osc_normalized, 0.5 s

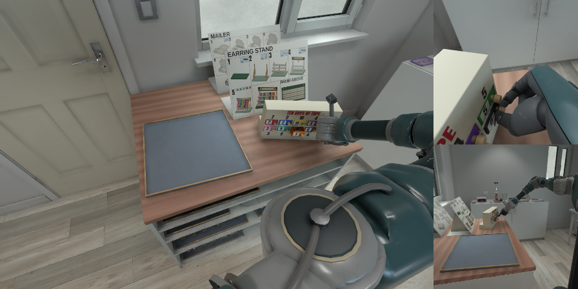R 111 -779 887, 39 -52 -76, -80 -60 0, 0, tips 16 36 124, 16 56 126, 6 45 63, -10 43 56, -22 42 51. Base. Head -50 48. Camera 100 -67 1426, 43 -51 -74, -77 -64 0

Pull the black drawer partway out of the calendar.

[-0.011, 0.013, -0.003, 0.000, 0.000, 0.000, 1.00, 0.000, 0.000, 0.000, 0.000, 0.000, 0.000, 0.000, 0.000, 0.000, 0.000, 0.000, 0.000, 0.000, 0.000, 0.000, 0.000, 0.000, 0.000, 0.000, 0.000]
